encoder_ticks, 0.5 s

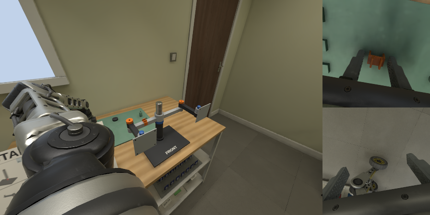R joints 91 134 -124 122 -110 62 -128, 100 -499 788, 0 0 -100, -87 -50 0, 110. L joints 77 112 -124 55 126 -57 -76, 27 742 807, 0 0 -100, 11 99 0, 45. Torso joints 398. Base. Head 55 30. Camera 92 74 1296, 50 71 -50, 82 -57 0
3080,3575,634,3430,798,2754,596,110,2919,3321,635,2673,3476,1399,1184,45,398,0,0,2048,2674,2389

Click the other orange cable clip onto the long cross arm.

3079,3575,634,3431,798,2754,597,110,2920,3320,635,2673,3476,1399,1184,0,398,0,0,2048,2674,2389
